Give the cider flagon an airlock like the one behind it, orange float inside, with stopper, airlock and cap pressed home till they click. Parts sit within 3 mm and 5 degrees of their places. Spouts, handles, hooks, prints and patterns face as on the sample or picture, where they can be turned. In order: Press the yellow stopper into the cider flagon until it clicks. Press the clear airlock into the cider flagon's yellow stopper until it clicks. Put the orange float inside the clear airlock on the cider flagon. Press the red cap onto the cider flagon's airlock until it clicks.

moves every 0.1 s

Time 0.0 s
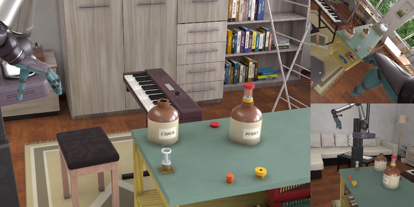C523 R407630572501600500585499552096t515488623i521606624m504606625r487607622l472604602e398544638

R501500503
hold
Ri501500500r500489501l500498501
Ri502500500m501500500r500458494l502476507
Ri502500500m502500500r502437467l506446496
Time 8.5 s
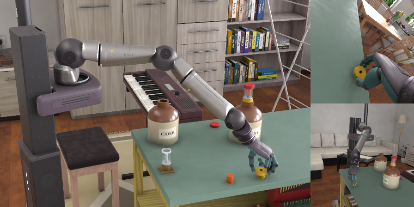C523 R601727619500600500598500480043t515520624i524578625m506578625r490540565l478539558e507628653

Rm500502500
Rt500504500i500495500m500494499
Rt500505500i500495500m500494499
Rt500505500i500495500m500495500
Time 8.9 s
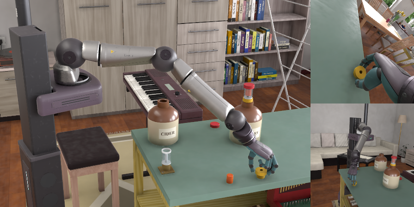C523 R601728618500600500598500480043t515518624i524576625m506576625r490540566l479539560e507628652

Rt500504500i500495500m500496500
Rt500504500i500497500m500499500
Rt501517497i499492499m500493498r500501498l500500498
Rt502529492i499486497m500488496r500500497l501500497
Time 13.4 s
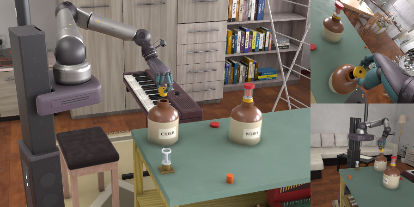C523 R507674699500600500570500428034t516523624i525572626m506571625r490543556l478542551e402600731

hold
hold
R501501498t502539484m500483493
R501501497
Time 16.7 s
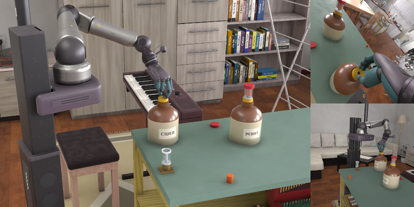C523 R507681700500600500570500428011t516537622i523563624m506563623r490541564l479539558e403604732

Rt499492503i501502501m500501502r500500502l500500502
R500503499t498481507r500500502l500500502
R499508498r500500502
R499514499
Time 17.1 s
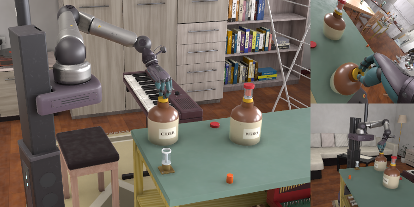C523 R508682700500600500570500428015t515533624i524563625m506563625r490540565l479539559e403604733

R498518499t500496501m501502501
R498522499t500496501m501503501
R498522499t500495501i500503501
R498521499t499495502m500504502
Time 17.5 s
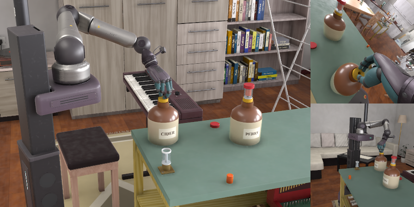C523 R508682700501600501570500428016t515532623i524563624m506563624r490540566l479539559e404604733

R499515499m500503501
R499508499t500501501i500501501m500500501r500500499e498504500
R499502499t501505499i500498500m500497500r500500497l500500498e495502500
R499496498t501507498i500497499m500497499l501500497
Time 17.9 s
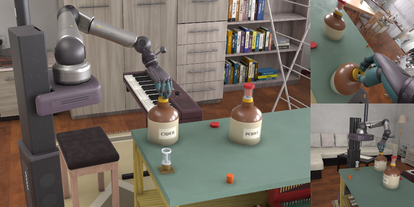C523 R508682700500600501570500428015t515533624i524563625m506562625r490540565l479539559e404604733

R500495498t500504499i500497500r500500497
R500496498t499493502i500503501m500504501r500500502l500500502
Rr500500502l500500502
hold
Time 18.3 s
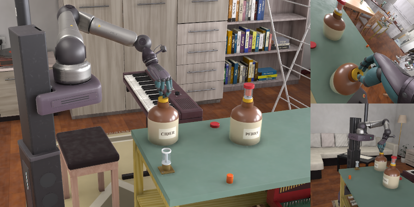C523 R508680700500600500570500428017t515532624i524564625m506563625r490540564l479539558e403604732

Ri500501500r500500502l500500501
Rt500494500i500505500m500505500
R499497498500501499500t500484500i500516500m500516500
R500493496500503499500
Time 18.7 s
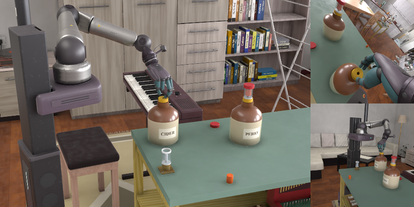C523 R508680700500600500569500428040t515520625i524575626m506574625r490540566l478539559e403604732

R500488489500506500500
R501486480500509500500
R501490467500512500500
R501498456500514500500e519497502
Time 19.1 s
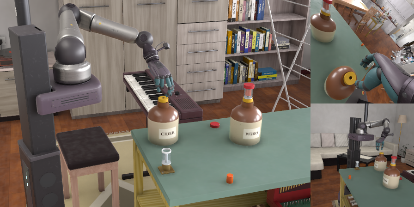C523 R508675692500600500560500420052t515514625i524581625m506580625r490540566l478539559e405603733

R501509447500514500500e527500503
R501517444500514500500e532505504
R501523443500513500500e538506503
R501526443500513500500e543508502
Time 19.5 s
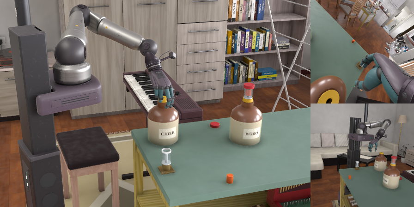C523 R509681672500600500545500411052t515513625i524581625m506580625r490540566l478539559e417604734

R501529444500512500500e546508500
R501530444500512500500e550509497
R501531445500511500500e552510494
R502530446500511500500
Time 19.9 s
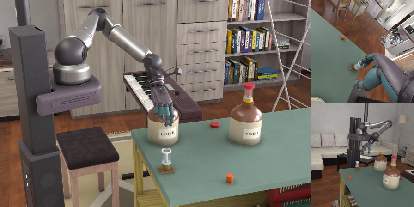C523 R509692651500600500531500405052t515513625i524581625m506580625r490540566l478539559e436608733

R501529449500511500500
R501528453500510500500
R500525461500508500500
R500520470500506499500
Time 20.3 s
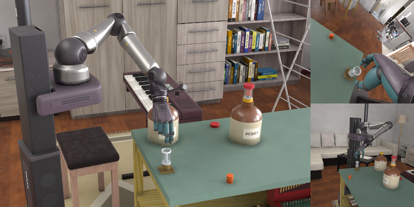C523 R510702636499600500519500402052t515513625i524581625m506580625r490540566l478539559e455612728

R500514480500504499500e518510492
R500510488e509509496
R500506494500501500500e503505499
hold
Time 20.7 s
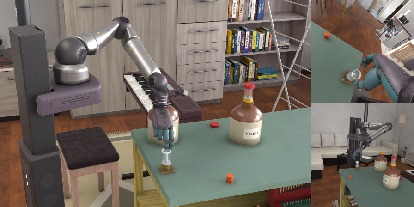C523 R510705632500600500517500401052t515513625i524581625m506580625r490540566l478539559e461615725

hold
hold
R499508498
R499516498t500502500
R499524498t501507500i500497500m500497500r500500499
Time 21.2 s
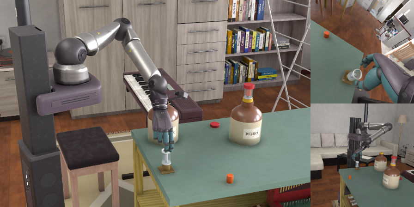C523 R510708631500600500516500401051t515514625i524581625m506580625r490540566l478539559e462616725

R500526498t500502500r500500499
R500525498t501507499i500496500m500496500
R499520498t500498500i500499500m500499500r500500501
R499513499t500498500
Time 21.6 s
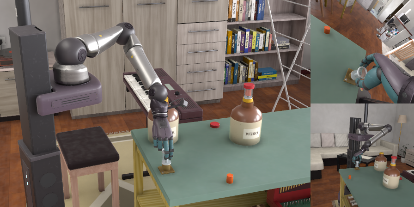C523 R510716631500600500517500401044t515518624i524577625m506577625r490540566l478539559e464621724

hold
hold
Rt500505500i500495500m500495500
hold
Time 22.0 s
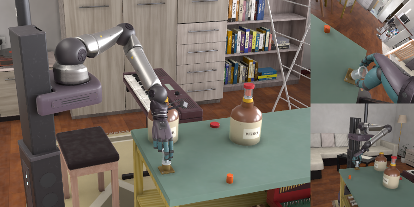C523 R510717631500600500516500401041t515519624i524575625m506575625r490540566l478539559e465622723

Ri500495500m500495500
Rt500504500i500495500m500496500
Ri500498500m500499500r500500499
Rt501514497i499493499m500494498r500500498l501501498
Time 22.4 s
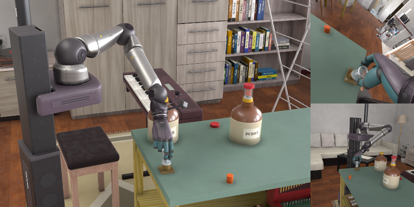C523 R510717631500600500516500401034t515522625i524571626m506571625r490540566l478539559e465622723

Rt502525493i499488497m500489496r500500497
Rt502525493m500488496r500500497l501501497
Rt502521494i499487497r500500497
Rt501518495i498489497m500490497r500500497l500500498
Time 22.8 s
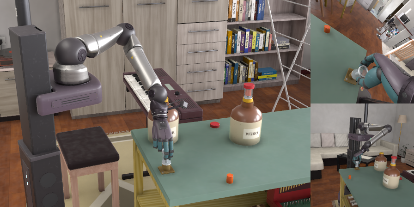C523 R510717631500600500516500401030t515524624i524569625m506569625r490540562l479540556e465622723

Rt501515496i498492498m500492498r500500497l500500498
Rt501513497i499493498m500494498r500500497l500500498
R500500499t502515496i499492498m499493498r500500497l500501498
R500497499t503527491i498486496m499487495r500501498l500501498
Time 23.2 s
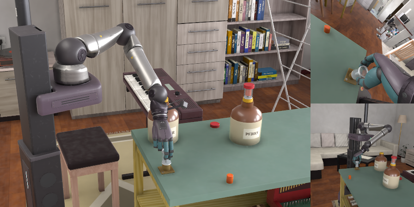C523 R510717631500600500516500401030t515524624i524569625m506569625r490540559l478540553e465622723

R500492499t504537485i497481494m499482493r500501498
R499484499t504537485i498480494l500501498
R499477500t504537485m500481493r500501498e491487504
R500470502e486481508
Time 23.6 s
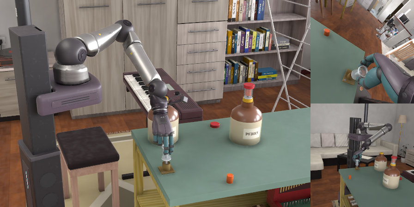C523 R510710631500600500516500401029t515525624i525569625m506569625r490541557l478542551e463618724

R500464505500499500500i496480494r499501499e482477509
R499458512500497500500e475473510
R499454520500495500500e465471513
R498453529500493500500e454473515
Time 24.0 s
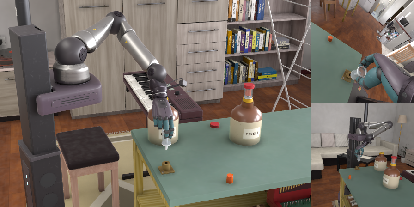C523 R510694637500600500521500402029t515525624i525569625m506568625r490542556l478542551e455610728

R498454536500492500500
R498457542500491500500
R499460546500490500500
R498464549500489500500
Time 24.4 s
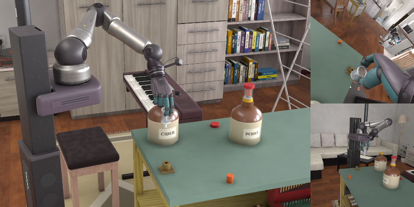C523 R509678653500600500532500405029t515525624i525569625m506568625r490542556l478542551e435602732

R498467552500488500500e445489503
R498469553500488500500e448493501
R499471554500487501500e453495499
R498474555500487501500
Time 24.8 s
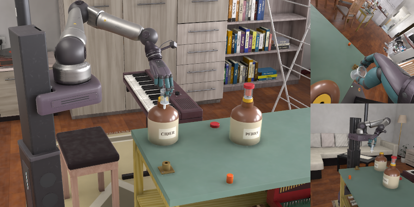C523 R508666673500600499547499412029t515525624i525569625m506568625r490542556l478542551e416600733

R498477556501486500500
R498483554501486500500
R498491549501485500500
R499501539500487500500
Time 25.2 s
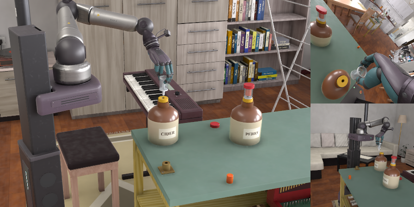C523 R508660693500600500562500422029t515525624i525569625m506568625r490542556l478542551e403597731

R499508528500489500500
R499511515500492500500
R499511507501495500500e496501499
Rt505537484i496479493m499482493r500501499e498502500
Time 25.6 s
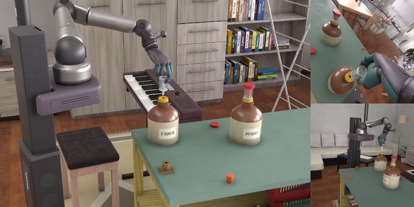C523 R507664699500600500569500428029t515525624i525569625m506568625r490542556l478542551e400598730

hold
hold
hold
R499507499500500499500
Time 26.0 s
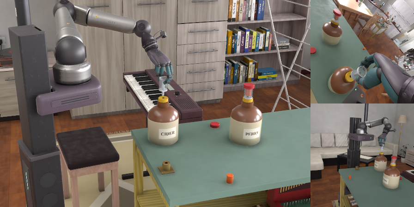C523 R507664699500600500569500428028t517525624i523569625m505568625r490543556l478542551e400598730

R499513499499500498500
R499518499499500498500
R499519499
R499519498
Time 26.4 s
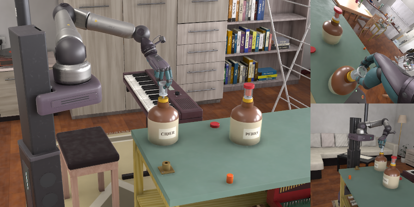C523 R507670699502600499569498428028t517525624i523569625m505568625r490543556l478542551e399602731

R500517498
R500512498t502537485m501483493
hold
R499504498500500500500
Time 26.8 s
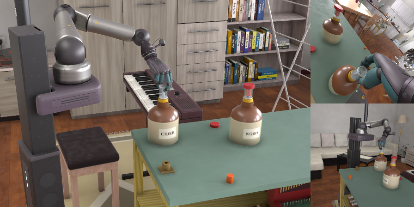C523 R507673699503600499569498428029t517525624i523569625m505568625r490543556l478542551e400603732

hold
hold
R499509498
R499513498
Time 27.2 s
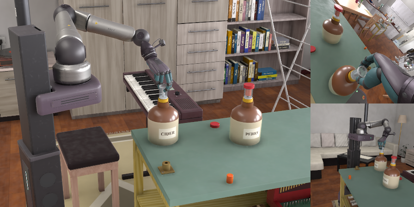C523 R507673699503600499569497428029t516525624i523569625m505568625r490543556l478542551e400603732

R499516499
R499517499t503538484i498481494
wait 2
R499516499
hold
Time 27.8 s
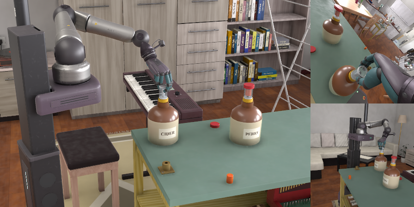C523 R507674699504600499569497428028t516525624i524569625m505567624r490543556l478542551e400604732

hold
R499508498e499503500
R499502498e498500499
R500498498e498498499
R500497498
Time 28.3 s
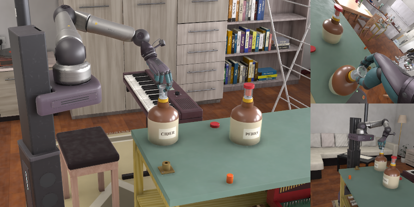C523 R507673699503600499569498428029t516525624i524569625m505568624r490543556l478542551e400604732

R500497498
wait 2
R500499498t502529490i498485496m500487495
R500500498t500510498i499495499m500495499
Rt500499500i500501500m500501500
Rt500497500i500503500m500503500
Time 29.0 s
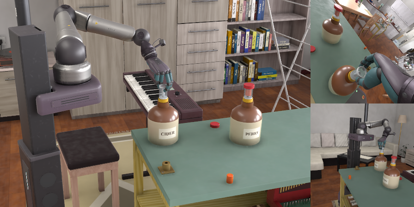C523 R507673699502600499569497428032t517522624i525570625m505569625r490543556l478542551e400604732

Rt500496500i500505500m500505500
R499501499t499493500i499508500m500509500r500500503l501498502
Rt499495500i499504500m501505500r500499503l501497503
Rt499498500r500498507l500499504
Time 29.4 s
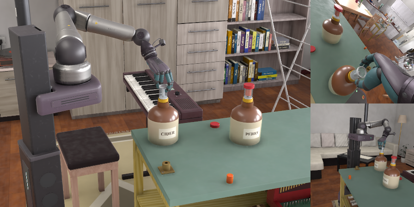C523 R507673699502600499569497428046t516516624i524577625m506576625r490542559l479539553e400604732

Rt499501500r500499503l500499503
Rr500500502
Rr500500502l501500502
Rl501500502
Rr500500502
Rr500500502l500500502
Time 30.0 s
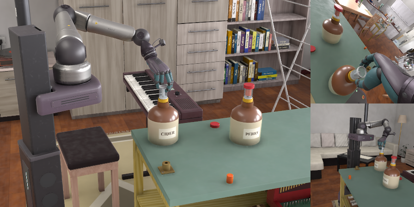C523 R507673699502600499569497428044t515517624i524576625m506576625r490541564l479539558e400604732

Rr500500502
Rl500500502
R499499499r500499501
R499495499
R501486497
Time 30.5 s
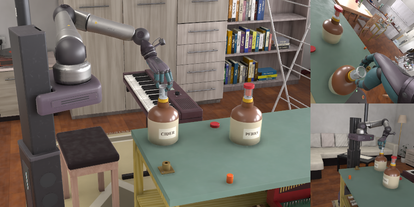C523 R507672700502600499569498428044t515517624i524576625m506576625r490540566l478539560e399603731

R504477493500501500500
R509473485500503500500
R516476475500504500500
R524488464500505501500t500503500i500499500m500499500e534488503
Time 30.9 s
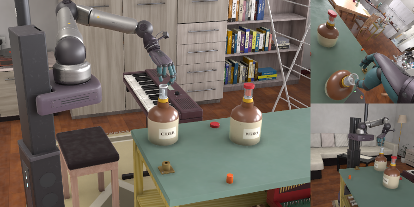C523 R511662694502600499566498425044t515517624i524576625m506576625r490540566l478539560e403598731

R530504455501505501500t501511498i500495499m500495499r500501498l500500498e547492504
R533518451501505500500t500504500i500498500m500498500r500501500l501500500
R533527450500505500500t500511498i500494499m500494499r500500498l501500498
R532531451500505500500t499496501i500501501m500501501r500500501l500500501
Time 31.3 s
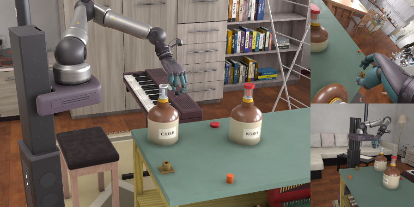C523 R523669676501600499561499421030t515527623i524571625m506571625r490540564l479539558e423596732

R532534451500504500500l500500501e562505494
R531535452500504500500e561508490
R531535452500504499500m500501500r500500501e560509486
R531535452500504499500e559511482
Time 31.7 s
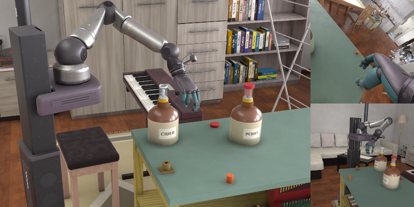C523 R535681659501600499557499418038t515520624i524574626m506573625r490540566l479539560e446599729

R531535452500504500500e559514478
R531536453500504500500e556516475
R531536453501504500500e555521471
R531536453501504500500
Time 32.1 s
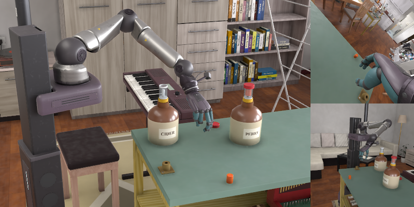C523 R547694642500600500553500415038t515520624i524574626m506574625r490540566l479539560e468606720

R531535453500504500500
R531536453500503499500
R531535453500503499500
R530535455500504499500
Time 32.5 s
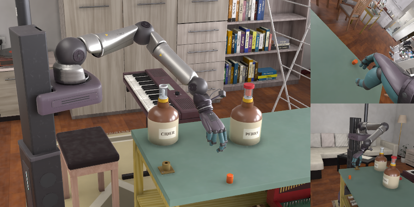C523 R559707625500600500549500413038t515520624i524574626m506574625r490540566l479539560e485616706

R528534458500504500500e529535462
R524531463500503500500e523533465
R520526470500502500500e517528470
R514520478500502499500
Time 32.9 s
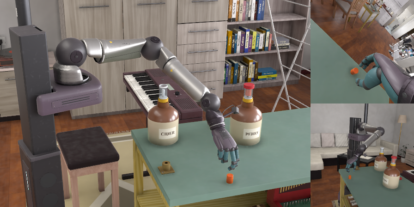C523 R568718612499600500546500411038t515520624i524574626m506574625r490540566l479539560e495629692

R508514486
R504508493
hold
hold
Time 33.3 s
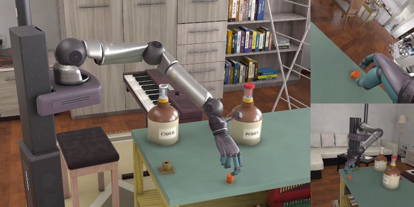C523 R570721609500600500545500411038t515520624i524574626m506574625r490540566l479539560e497633688

hold
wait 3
R499500501
hold
hold
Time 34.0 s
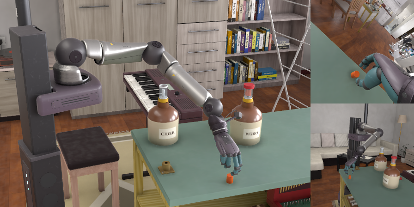C523 R570721610500600500545500411038t515520624i524574626m506574625r490540566l479539560e497633689

hold
R500509500t500502500i500498500m500499500
R500517500t501506499i500496499m500497499r500500499l500500499
R499523500t500501500i500498500m500499500r500499500l501500500
R499521500t500505499i500497499m500497499r500500499l500500499
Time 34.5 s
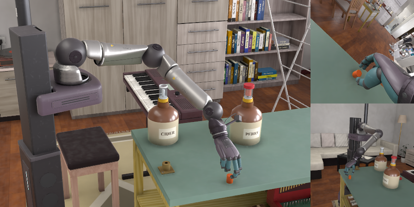C523 R570726610500600500545500411032t515524624i524571625m506572625r490540566l479539559e497636687

R499514500t500499500i500501500m500501500r500500501l500500501
Ri500499500m500499500
Ri500501501
Rt500503500i500496500m500496500
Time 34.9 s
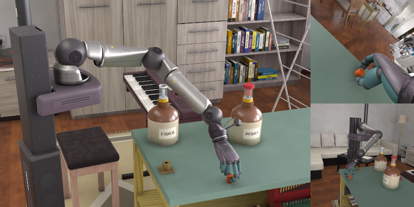C523 R570729610500600500545500411032t515523624i524571626m506571625r490540566l478539560e496638687

Ri500495500l500500499
Ri500494500m500496501
Rt500503501i500495500m500496501
Ri500497500m500496500
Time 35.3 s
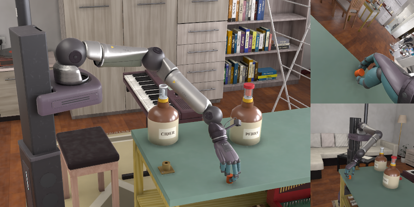C523 R570729610500600500545500411023t515527624i524565626m506566626r490540567l478539559e496638687

Rt500503501
Rt500504499i500496499m500497499r500500499
Rt501509497i499494498m500496498r500500497l501501498
hold
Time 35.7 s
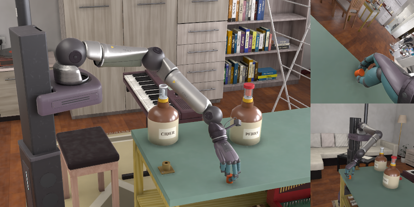C523 R570729610500600500545500411019t515529624i524563625m506563625r490540565l478539559e496638687

Rt500507498i499494499m500496499r500500497l501501497
Rt500508498i499494499r500500497
Rt501510497i499493498m500495499r500500497l500500498
Rt501509498m500496499r500500497l500500498
